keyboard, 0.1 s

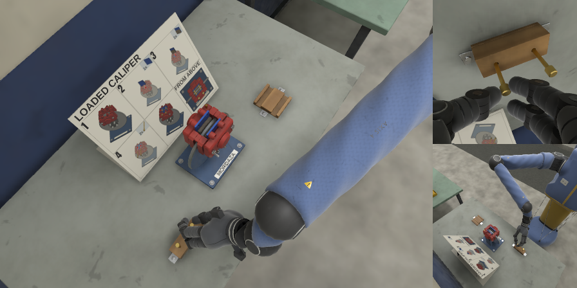R -73 831 113, -60 78 20, -69 -37 -62, 7, tips 0 -16 176, 15 14 178, -15 14 178. Base. Camera 926, -1 92 38, 100 1 0

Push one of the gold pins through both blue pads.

> x6 thumb 0 -1 0 middle 0 -1 0
